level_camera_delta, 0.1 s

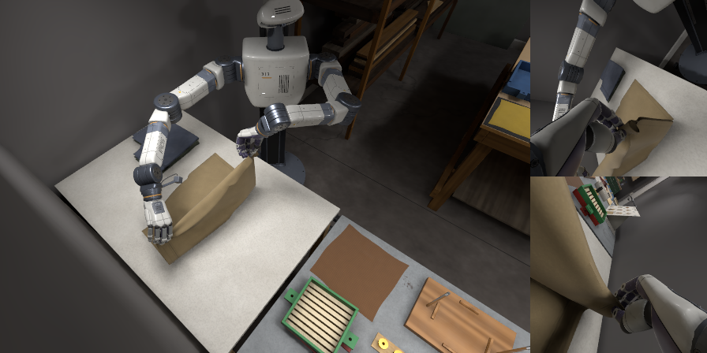R -373 921 441, -23 88 -41, 62 -19 -76, 1, tips 18 46 121, 25 63 126, 4 61 125, -12 56 122, -28 56 109. L -70 806 721, -18 93 -30, 70 -9 -71, 0, tips 18 -47 122, 21 -61 127, 4 -52 124, -13 -48 122, -28 -51 109. Base. Camera 1061, -1 80 61, 100 2 0

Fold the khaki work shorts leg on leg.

R499500500500500500499t501524486i495478491m501489495r500500499l500500500 L499500501500500500500t499489495i499517494m501502499r500500500l500500500 B500500500
